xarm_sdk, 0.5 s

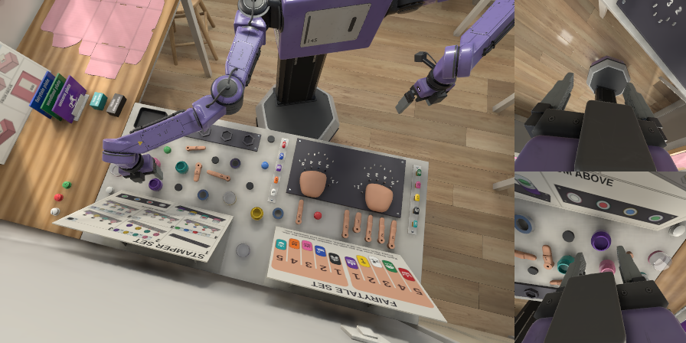R 484 -670 79, 7 1 -100, 2 -100 0, 60. L 400 228 165, 0 -1 -100, 13 -99 1, 94. Base. Camera 793 -324 984, -29 2 -96, 14 99 -3
right.set_servo_cartesian([484.3, -670.0, 79.4, -179.7, -4.0, 1.1])
right.set_gripper_position(543)
left.set_servo_cartesian([399.7, 227.6, 165.2, 179.7, -0.1, 7.5])
left.set_gripper_position(850)
base.move(0.0, 0.0, 0.0)

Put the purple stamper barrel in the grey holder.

right.set_servo_cartesian([494.8, -672.8, 69.7, -180.0, -4.9, 1.1])
left.set_servo_cartesian([399.7, 227.8, 165.3, 179.8, -0.1, 7.6])
